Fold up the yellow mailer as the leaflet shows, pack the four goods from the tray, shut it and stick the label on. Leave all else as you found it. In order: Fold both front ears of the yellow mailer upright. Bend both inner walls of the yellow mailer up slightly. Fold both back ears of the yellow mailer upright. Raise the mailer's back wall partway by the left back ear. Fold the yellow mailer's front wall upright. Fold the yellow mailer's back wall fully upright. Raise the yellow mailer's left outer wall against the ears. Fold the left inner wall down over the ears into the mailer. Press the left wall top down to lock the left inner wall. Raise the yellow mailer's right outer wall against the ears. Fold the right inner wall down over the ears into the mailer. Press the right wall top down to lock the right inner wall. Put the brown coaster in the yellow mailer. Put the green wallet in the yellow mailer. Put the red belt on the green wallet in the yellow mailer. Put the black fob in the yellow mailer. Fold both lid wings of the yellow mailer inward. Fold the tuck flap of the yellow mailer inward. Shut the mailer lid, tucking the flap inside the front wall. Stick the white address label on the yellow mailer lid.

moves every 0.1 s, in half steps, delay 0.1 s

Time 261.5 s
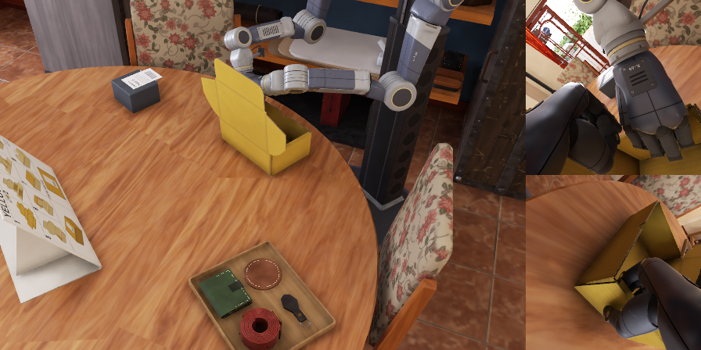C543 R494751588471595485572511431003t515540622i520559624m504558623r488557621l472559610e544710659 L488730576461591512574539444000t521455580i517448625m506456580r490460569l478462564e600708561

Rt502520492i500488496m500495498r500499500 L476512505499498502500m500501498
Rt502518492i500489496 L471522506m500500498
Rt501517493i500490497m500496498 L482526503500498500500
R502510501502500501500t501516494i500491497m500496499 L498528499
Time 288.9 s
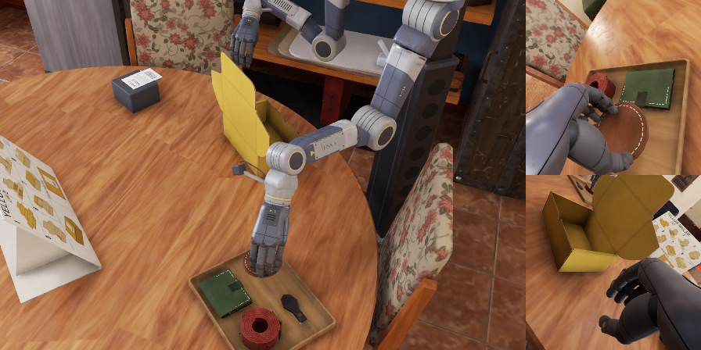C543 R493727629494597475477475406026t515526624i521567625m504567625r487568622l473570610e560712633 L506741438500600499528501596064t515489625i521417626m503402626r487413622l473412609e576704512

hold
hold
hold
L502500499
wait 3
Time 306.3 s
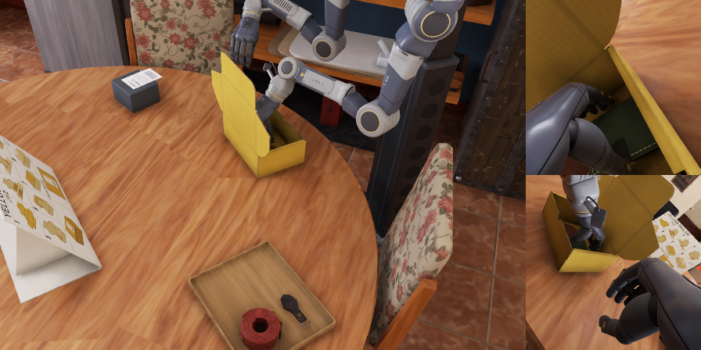C543 R493727629494597475477475406026t515526624i521567625m504567625r487568622l473570610e560712633 L500756570499600500588501548094t515507624i521399626m504399626r487398621l473402606e583710531

L505456497e493498494
L508424494e490496493
L513404485
L527412462499498502500
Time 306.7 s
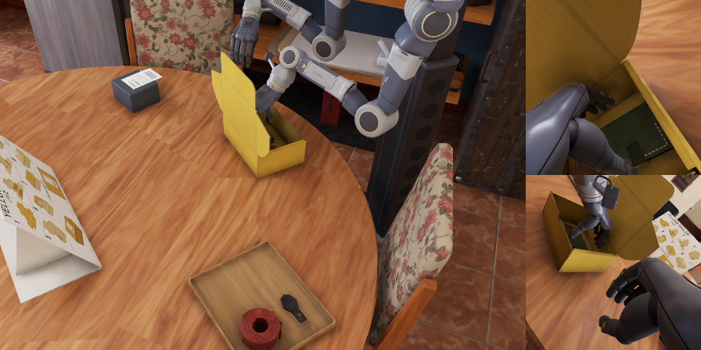C543 R493727629494597475477475406026t515526624i521567625m504567625r487568622l473570610e560712633 L500744569499600500588501548094t515507624i521399626m504399626r487398621l473402606e582709530

L545434438498496501500t500501500i500499500l499496498
L563460412498494499500
L571480396498492501500
L576488388498492501500
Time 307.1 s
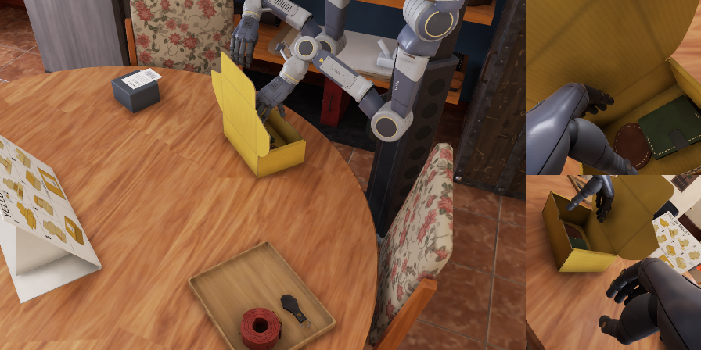C543 R493727629494597475477474406026t515526624i521567625m504567625r487568622l473570610e560712633 L511732554498600499586502551095t515508624i521398625m504399626r487398621l473401605e593711529

L576490387498492501500m500499500
L576490387498490501500
L572490385498490501500t500501500r500499500
L561492382496490501500
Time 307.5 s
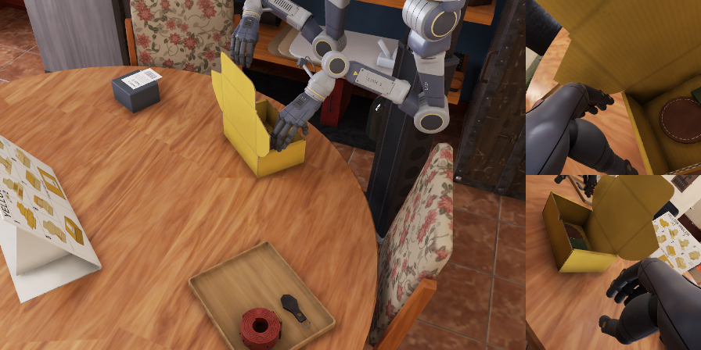C543 R493727629494597475477474406026t515526624i521567625m504567625r487568622l473570610e560712633 L527729530497600498582504557095t515508624i521398625m504398626r487398621l472400605e620709538

L549496379495488503500
L534498374495486503500
L523502369495484503500i500499500m500499500l500498499
L515502367495482505500
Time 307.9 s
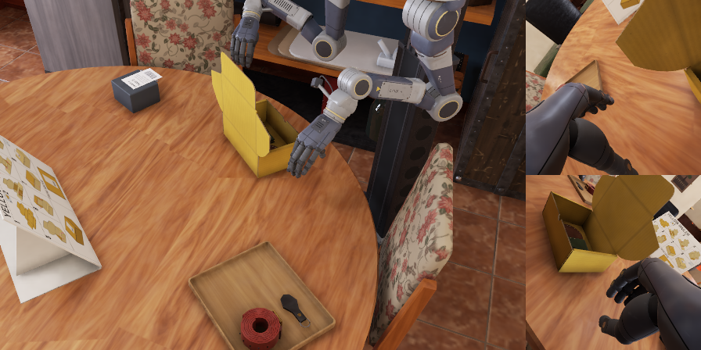C543 R493727629494597475477475406026t515526624i521567625m504567625r487568622l473570610e560712633 L536729502496600495577507564096t515509624i521398625m504398626r487397621l472400605e628706547

L513504368495482505500
L506504369495482503500
L498506370495482503500t500501500r500499500l500499499
L480510374495482505500
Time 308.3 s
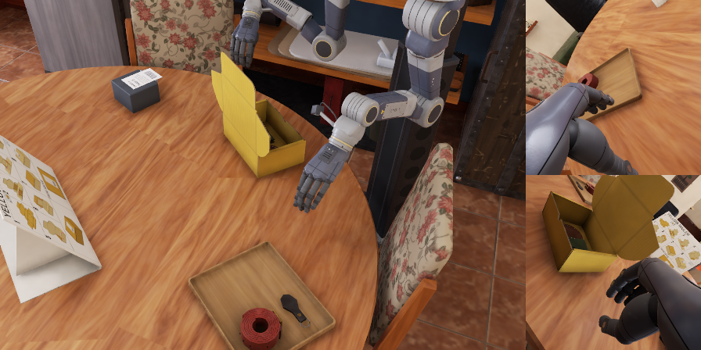C543 R493727629494597475477475406026t515526624i521567625m504567625r487568622l473570610e560712633 L537730473494599491567511573096t515509624i521398626m504397626r487397621l472398604e615710544

L462514377495484505500
L451514380495486503500
R502500501 L444516382495486503500m500499500
L442516382495484503500
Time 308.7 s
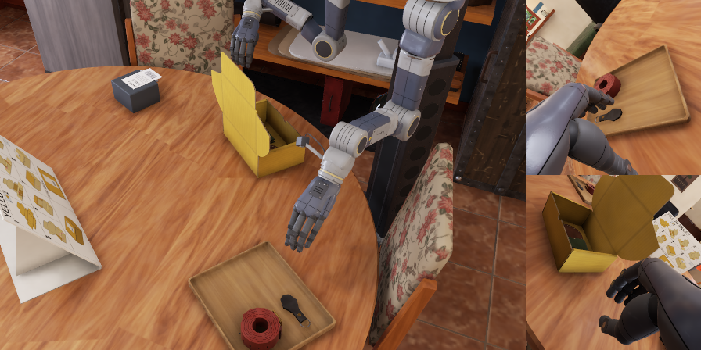C543 R493727629494597475477475406026t515526624i521567625m504567625r487568622l473570610e560712633 L528733446493599488558514580096t515510624i521398626m504397626r487396621l473401605e597712531

L442516382495484503500
L442516384495486505500
L442518384495486505500t500501500i500498499r500499500l499496498
L446516389495486503500
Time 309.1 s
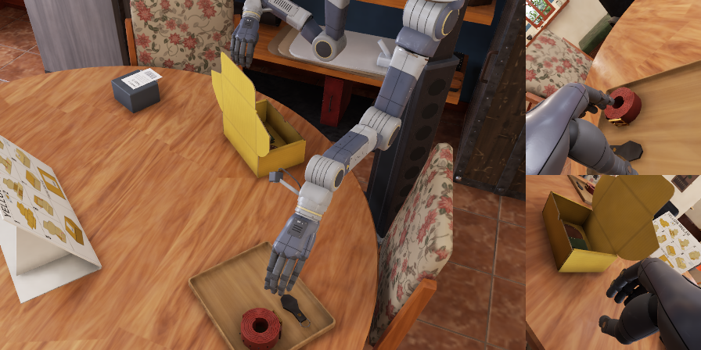C543 R493727629494597475477475406026t515526624i521567625m504567625r487568622l473570610e560712633 L516737420492598485548517586096t515510624i521398626m504396626r487396621l473401605e580706514

L449512400495488503500
L459510424495490503500i500496499
L473506449496494501500
L486502475
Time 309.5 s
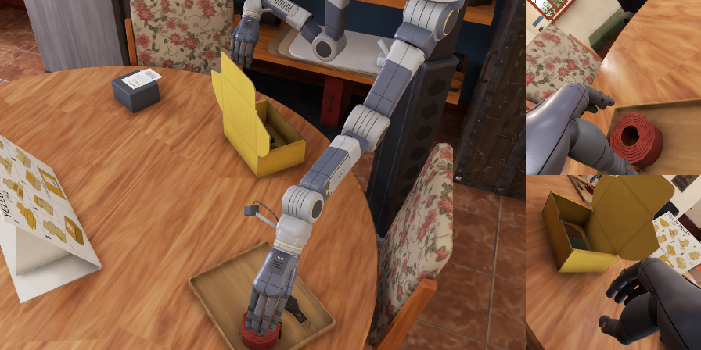C543 R493727629494597475477475406026t515526624i521567625m504567625r487568622l473570610e560712633 L506740400492598482540519589096t515510624i521399626m504396626r487395621l472397603e568693497

L495498495498498501500
hold
hold
hold
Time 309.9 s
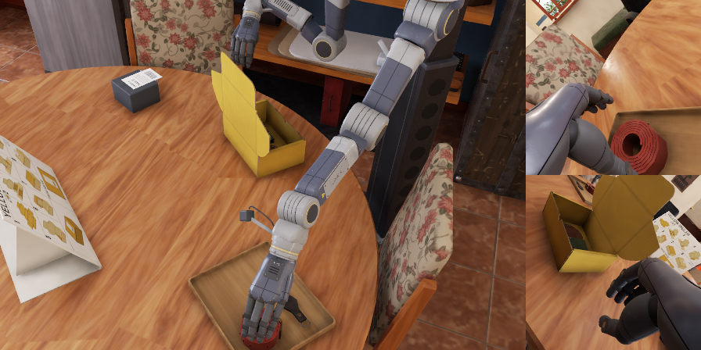C543 R493727629494597475477475406026t515526624i521567625m504567625r487568622l473570610e560712633 L505740398491598481539521590096t515510624i521396625m504396626r487395621l472397603e566689494

L501498502
hold
R501500502
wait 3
L503510503
L504522501
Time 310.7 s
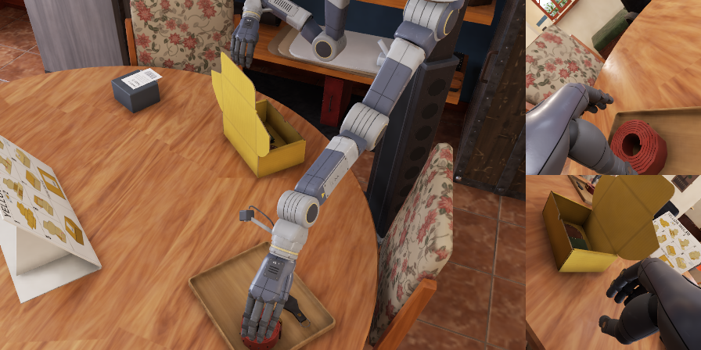C543 R493727629494597475477475406026t515526624i521567625m504567625r487568622l473570610e560712633 L505740398491598481539521590096t515510624i521396625m504396626r487395621l472397603e566689494

L506536502
L504540499
L504538501
L502528501
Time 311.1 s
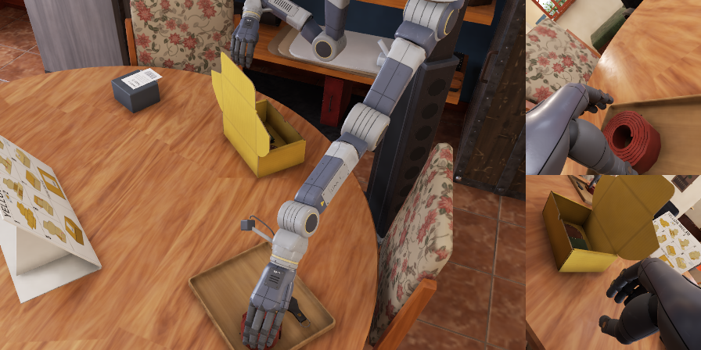C543 R493727629494597475477475406026t515526624i521567625m504567625r487568622l473570610e560712633 L505749398491598481539521590096t515510624i521396625m504396626r487395621l472397603e566688493

L503520503
L503514503
L501510502
L502504501
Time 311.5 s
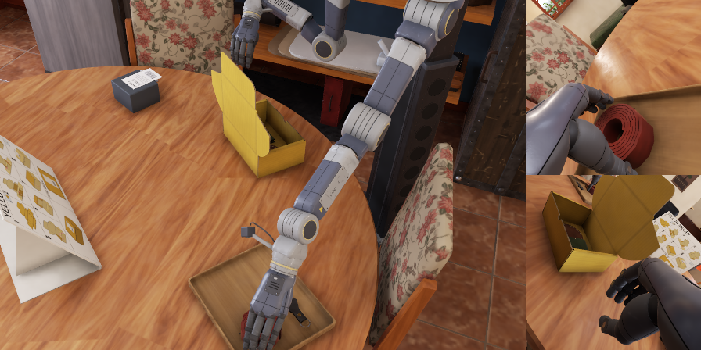C543 R493727629494597475477475406026t515526624i521567625m504567625r487568622l473570610e560712633 L505753398491598481539521590096t515511623i521396625m504396626r487395621l472397603e566687491

R499500502
hold
L501498502
Lt500493501i500504501m500503500r500504500l500503502
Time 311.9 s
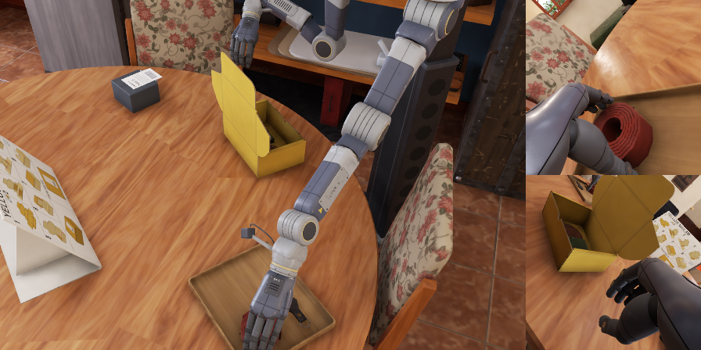C543 R493727629494597475477475406026t515526624i521567625m504567625r487568622l473570610e560712633 L505754398491598481539521590096t515511623i521396625m504396626r487395621l472397603e566686490

Lt500485501i500512501m500511500r500512500l500509505
Li500512500r500512500
Lt500502500i500505500m500511500r500512500l500508504
Lt500496501i499500500m500499500r500503500l500502501
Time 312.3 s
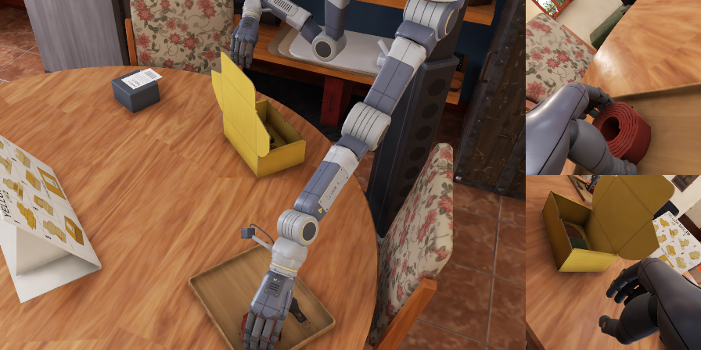C543 R493727629494597475477475406026t515526624i521567625m504567625r487568622l473570610e560712633 L505754398491598481539521590083t515503624i521405625m504405626r487407621l472405607e566686490

Lt501485502i499502501m500501500
Lt501475501i500507501m500501500
Lt501475500i500512501m501505499
Lt500478500i500514502m501507500
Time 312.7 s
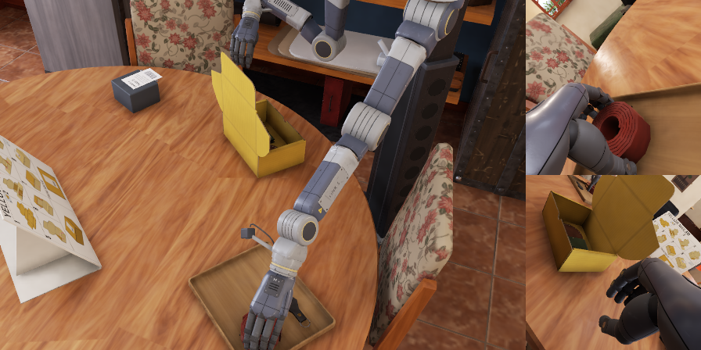C543 R493727629494597475477475406026t515526624i521567625m504567625r487568622l473570610e560712633 L505754398491598481539521590082t515500625i521402625m503403626r487408622l472407608e566686490

L501492502i499515502
L501488502
L501478502
L503466503
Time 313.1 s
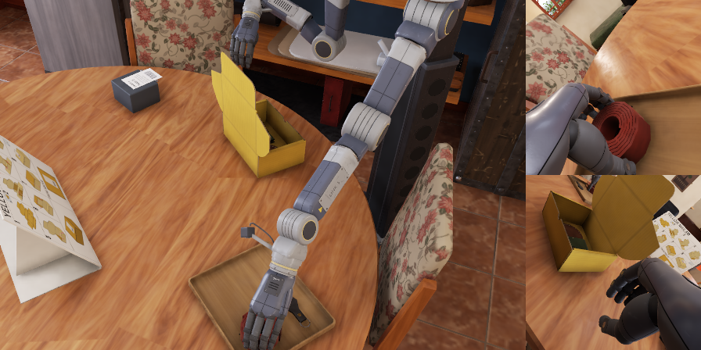C543 R493727629494597475477475406026t515526624i521567625m504567625r487568622l473570610e560712633 L505753398491598481539521590082t515500625i522403626m504404625r487408621l472407608e566687491

L504448501
L501440502
L501444502
L501458502
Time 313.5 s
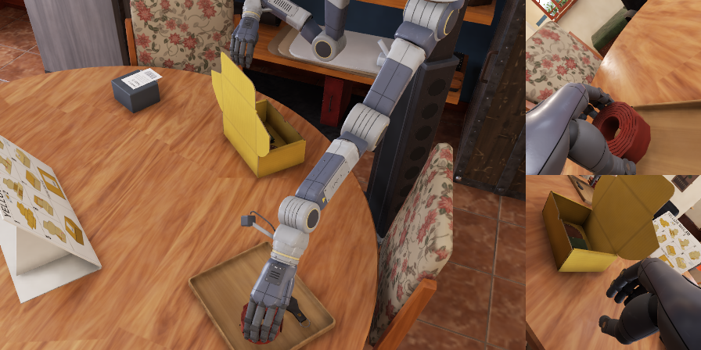C543 R493727629494597475477475406026t515526624i521567625m504567625r487568622l473570610e560712633 L505743398491598481539521590082t515500625i521403626m504404625r487408622l472407608e566689494

L502478501
hold
hold
hold
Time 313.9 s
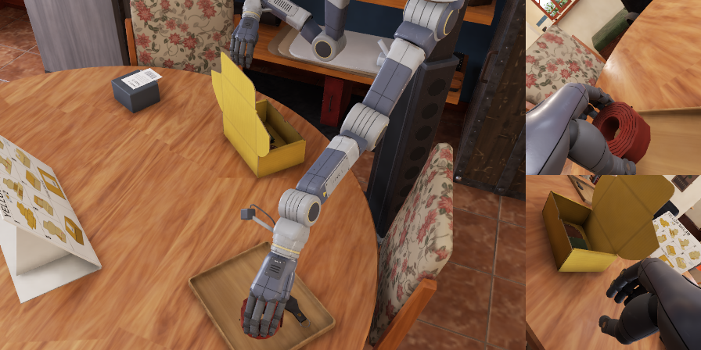C543 R493727629494597475477475406026t515526624i521567625m504567625r487568622l473570610e560712633 L505739398491598481539521590082t515500625i521403626m504404626r487408621l472407608e566690494

L510492517500504500500
L519490537500508500500
L530486563500514500500
L540482584498520499500
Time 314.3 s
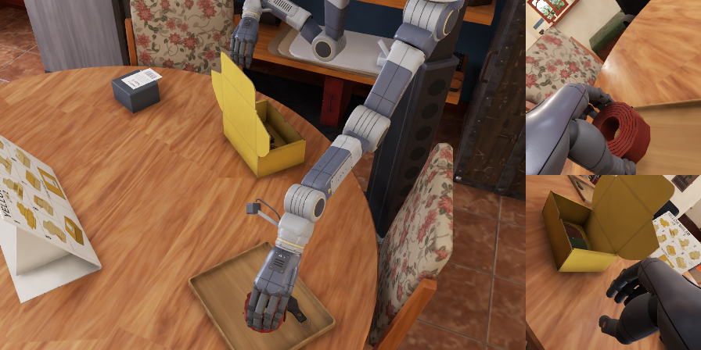C543 R493727629494597476477475406026t515526624i521567625m504567625r487568622l473570610e560712633 L508738403491598482543521588082t515500625i521403626m504404626r487408621l472407608e568693498

L547480599500524500500
L549480604500526500500t502479500i499511501r501503500
L549478604500526500500
L549480604502526501500
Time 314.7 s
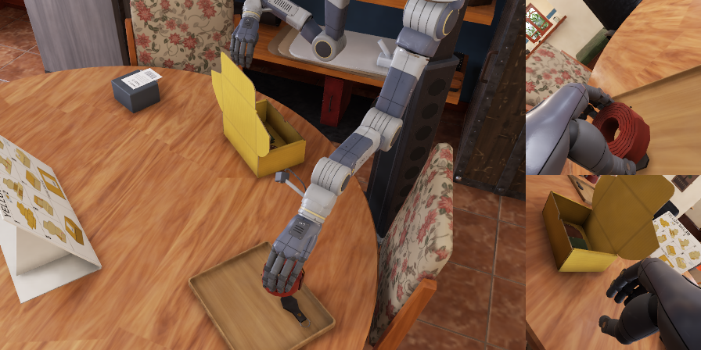C543 R493727629494597475477475406026t515526624i521567625m504567625r487568622l473570610e560712633 L518734424488598482558522579081t515500625i521404626m504404626r487409621l472407608e581706513

L549480604502526501500t500479500i499512501m500507500r500501500
L551480604502524499500
L551480604502524499500
L549480604502526501500
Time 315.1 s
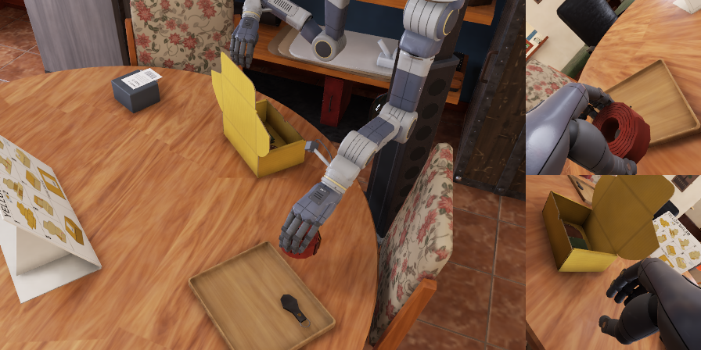C543 R493727629494597475477475406026t515526624i521567625m504567625r487568622l473570610e560712633 L528730446485598485571521567081t516500625i521404626m504404626r487409621l472407608e595711528

L546482602500526500500
L539484605500526500500
L525488609502528499500
L510492611502528499500
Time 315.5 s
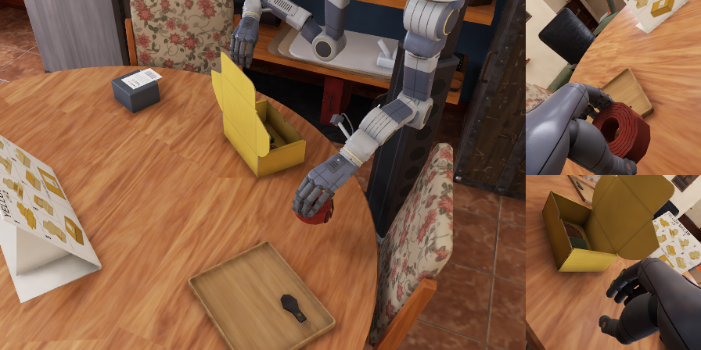C543 R493727629494597475477475406026t515526624i521567625m504567625r487568622l473570610e560712633 L537726469482598488583522551081t516500625i521404626m504404626r487409621l472407608e609711543

L499494612502530501500
L494496615502530501500
L493498612500530500500
L491498612500530500500t499479500e550474529
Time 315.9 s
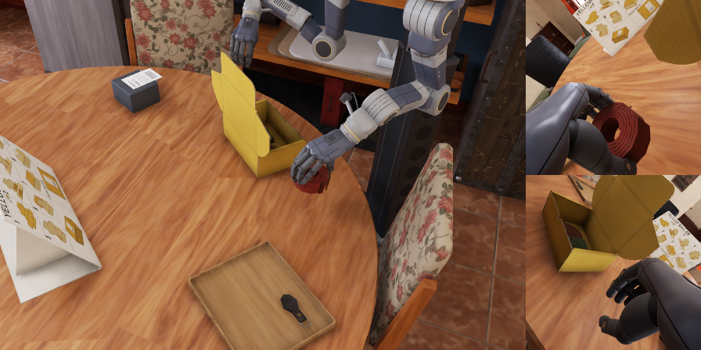C543 R493727629494597475477475406026t515526624i521567625m504567625r487568622l473570610e560712633 L537725494480598493592521532081t516500625i521404626m504404626r487409621l472407608e622707553

L487498613502530501500
L481498611502528501500
L470500606500524500500
L457504600500518500500
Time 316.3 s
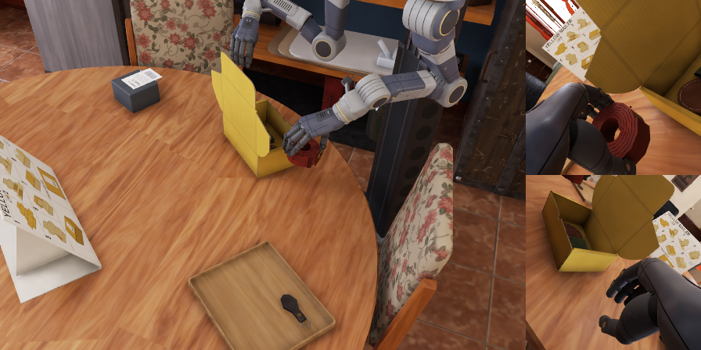C543 R493727629494597475477475406026t515526624i521567625m504567625r487568622l473570610e559712633 L533725518479598497597521511081t515500625i521404626m504404626r487409621l472407608e632701557

L447506597502516501500
L443508596502514501500
L441508596500514500500
L441506598500514500500
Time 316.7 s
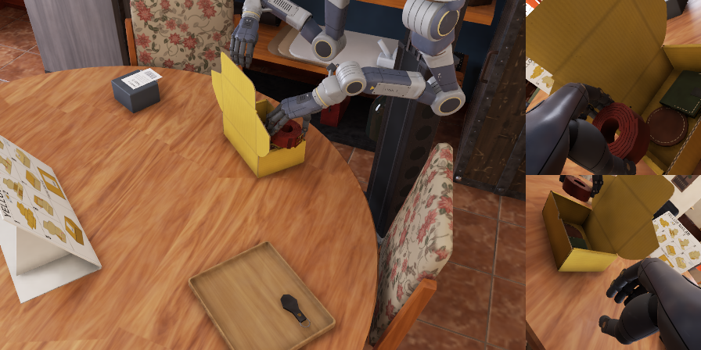C543 R493727629494597475477475406026t515526624i521567625m504567625r487568622l473570610e559712633 L521727540479598500598521500081t515500625i521405626m504404626r487409621l472407608e631704551

L441506598502514501500
L442508594502514501500
L446514587501514502500
L455524577501512502500
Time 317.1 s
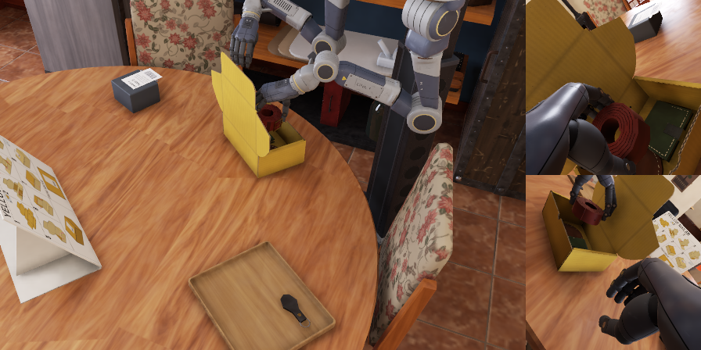C543 R493728629494597475477475406026t515526624i521567625m504567625r487568622l473570610e559712633 L508729561480598502597520489081t515500625i521405626m504404626r487409621l472407608e616710539

L468542553
L481558530502504501500
L494562513
L499556502
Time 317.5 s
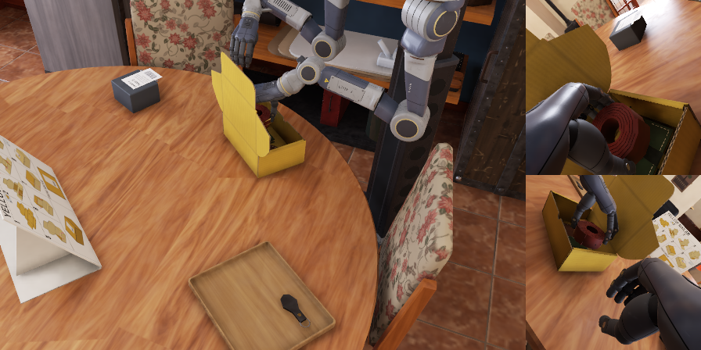C543 R493728629494597475477475406026t515526624i521567625m504567625r487568622l473570610e560712633 L501739571480598503597521484081t515500625i521405626m504404626r487409621l472407608e606712531

L502544499
R502498499 L502530499
L501518498
L501512498t500484501i499509501m501505500
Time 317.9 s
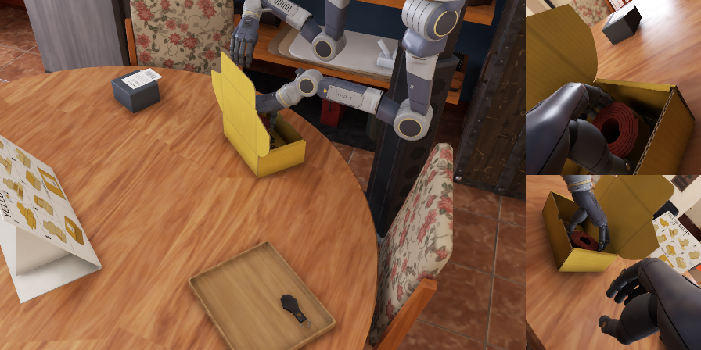C543 R493727629494597475477475406026t515526624i521567625m504567625r487568622l473570610e560712633 L501748571479598504597521485081t515500625i521405626m504404626r487409621l472407608e608712533

Lt500495500i500503500m500502500r500501500
Lt500501500i500499500m500499500r500499500l500499500
L502504499t500502500i500498500m500498500r500497500l500498499
Lt500503500i500497500m500497500r500496500l500497499
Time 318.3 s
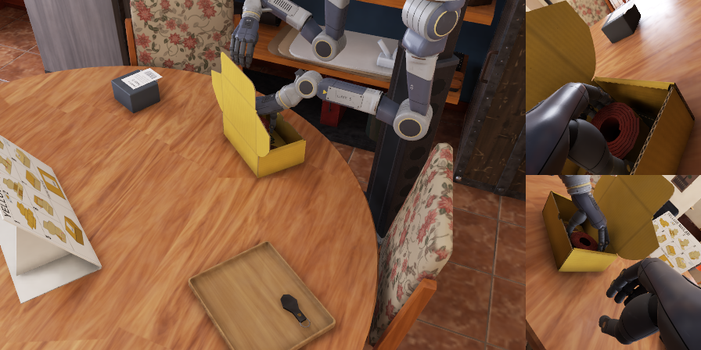C543 R493727629494597475477475406026t515526624i521567625m504567625r487568622l473570610e560712633 L501749571480598503597521485084t515502624i522403625m504403625r487408621l472407608e607712532

Lt500504500i500496500m500496500r500495500l500495498
Lt500506499m500495500r500490500l500493497
Li500497500r500492500l500493496
Lt500503500r500494500
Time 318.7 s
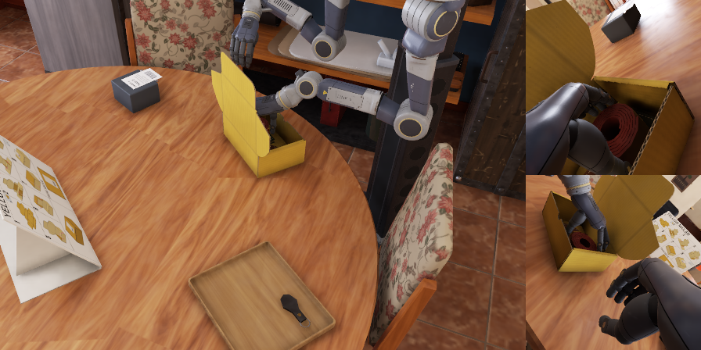C543 R493727629494597475477475406026t515526624i521567625m504567625r487568622l473570610e560712633 L501749571479598504597521485094t515507624i522398625m504398626r487399622l472401605e608712533

Li499499500
hold
hold
hold
hold
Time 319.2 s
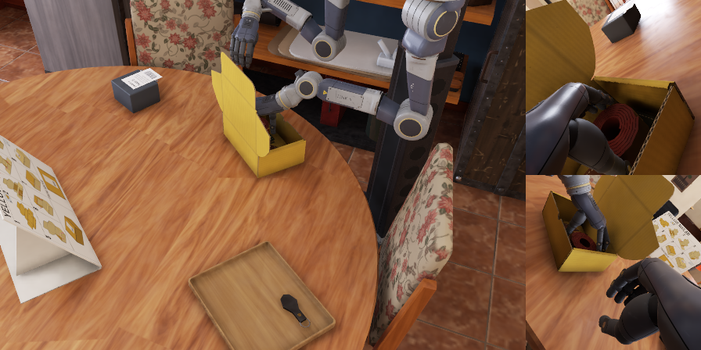C543 R493727629494597475477475406026t515526624i521567625m504567625r487568622l473570610e560712633 L501749571479598504597521485096t515509624i521398625m504396625r487396622l473401605e608712533

hold
hold
R502498499
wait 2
L504480499
L505456495m500501500r501501500l499497499
L513434483500498500500
L524424465t500498500i500501500m500502500r500502500l499499499
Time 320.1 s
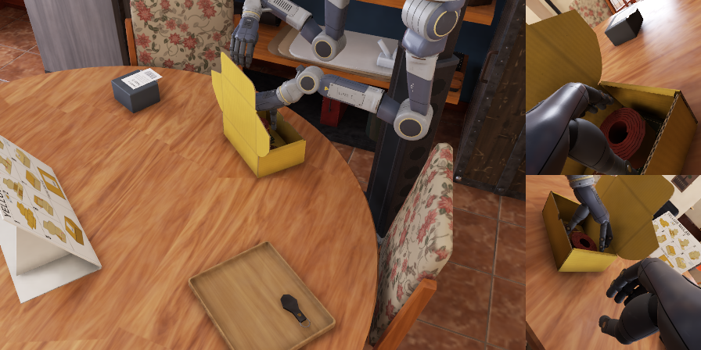C543 R493727629494597475477475406026t515526624i521567625m504567625r487568622l473570610e560712633 L501743570479598503597521485096t515509624i521398625m504397625r487396622l472399604e608712533

R504498499 L545440438501496498500t500494501m500501500r500502500
L558462413501494498500t500497500m500503500r500503500e574484563
L567478396499492498500t500496501m500501500l500501501e577474572
L572484387499490498500t500490502i501500500m500503500r500504500l500503502
